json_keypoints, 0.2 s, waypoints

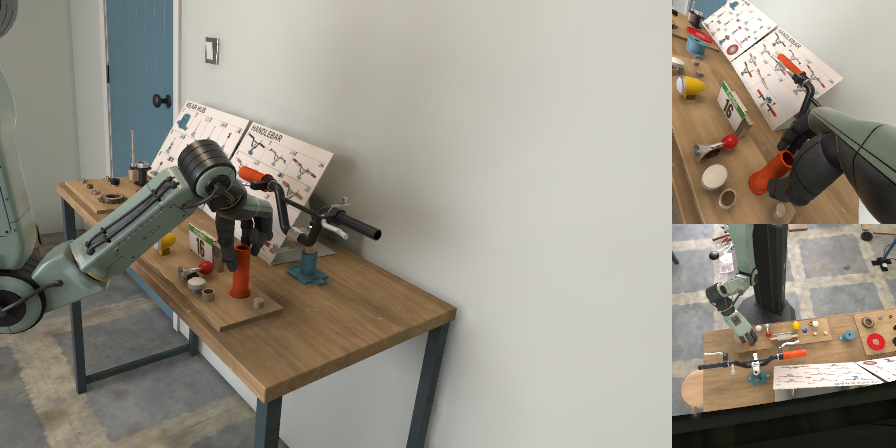R 438 189 100, 7 16 -99, 45 88 17, 46, tips 20 23 148, 30 89 150, 8 89 150, -13 49 80. Base. Camera 457 -721 498, 16 93 -33, 99 -13 11
{"arm": {"points": [429.4, 170.3, 218.3, 423.3, 159.9, 94.4, 453.0, 218.0, 105.7], "thumb": [19.9, 23.5, 148.3], "index": [30.4, 88.8, 149.8], "middle": [8.4, 88.6, 149.9], "ring": [-13.4, 48.6, 79.5]}, "base": [0.0, 0.0, 0.000]}

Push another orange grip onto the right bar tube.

{"arm": {"points": [429.1, 170.4, 200.2, 423.4, 159.9, 76.2, 453.1, 218.1, 87.7], "thumb": [20.0, 23.4, 148.4], "middle": [8.3, 88.6, 149.8], "ring": [-13.3, 48.0, 78.9]}}
